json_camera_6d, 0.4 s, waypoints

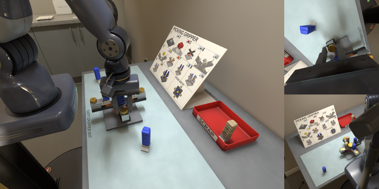R -63 49 499, 3 79 61, -99 9 -7, 33. Base. Camera 466, -3 -80 -61
{"arm": {"position": [-0.063, 0.049, 0.499], "rotation": [0.107, 0.604, -0.789, -0.994, 0.090, -0.066], "gripper": 0.033}, "base": [0.000, 0.000, 0.000]}

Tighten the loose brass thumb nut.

{"arm": {"position": [-0.063, 0.049, 0.499], "rotation": [0.199, 0.592, -0.781, -0.979, 0.146, -0.139], "gripper": 0.000}, "base": [0.000, 0.000, 0.000]}
